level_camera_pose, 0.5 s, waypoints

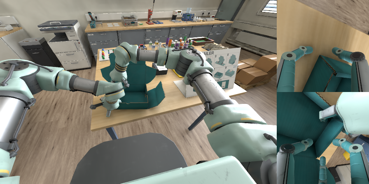R -145 404 422, -35 94 0, -94 -34 -7, 59, tips 0 -38 147, 32 19 147, -33 19 147. L -181 486 334, -34 90 27, -79 -43 43, 63, tips 0 36 147, 33 -18 147, -39 -21 147. Base. Head -11 46. Camera 511, 0 72 69, 100 0 0
R464601356465594500406466493059t500500500i500500500m500500500 L455621333466590527421457543063t500500500i500500500m500500500 B500500500 E500500

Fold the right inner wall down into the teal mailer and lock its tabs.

R495593349457590506412459477064t500498500i503501500m497502500 L457601336472595517411468533037t500491499i489506498m516509498
